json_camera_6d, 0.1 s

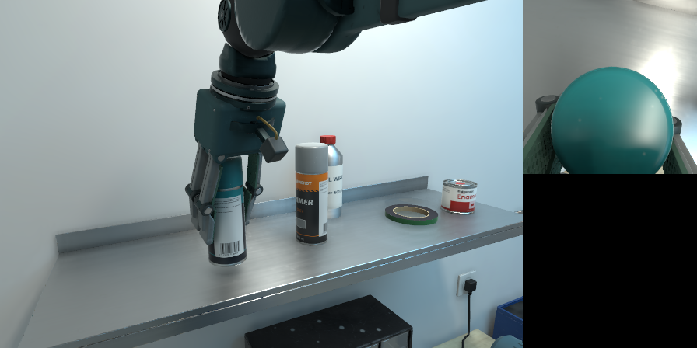R -62 70 543, -18 84 51, 82 -16 55, 65. Camera 286, -3 -97 -22
{"arm": {"position": [-0.062, 0.070, 0.543], "rotation": [-0.549, -0.516, 0.658, 0.816, -0.161, 0.555], "gripper": 0.065}}

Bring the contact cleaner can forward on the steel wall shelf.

{"arm": {"position": [-0.097, 0.073, 0.526], "rotation": [-0.592, -0.503, 0.629, 0.780, -0.163, 0.604], "gripper": 0.057}}
